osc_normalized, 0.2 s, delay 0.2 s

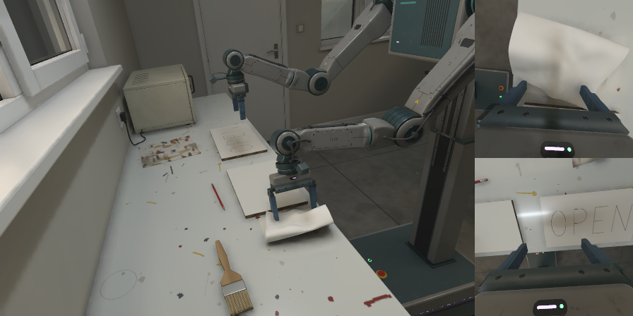R 725 -241 184, 0 0 -100, 0 -100 0, 110. L 687 235 15, -1 29 -96, 100 3 0, 109. Camera 949 892 565, -15 -88 -45, -97 22 -11

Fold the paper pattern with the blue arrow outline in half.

[0.000, 0.000, 0.000, 0.000, 0.000, 0.000, -1.00, 0.000, 0.000, 0.000, 0.000, 0.000, 0.000, -0.98]
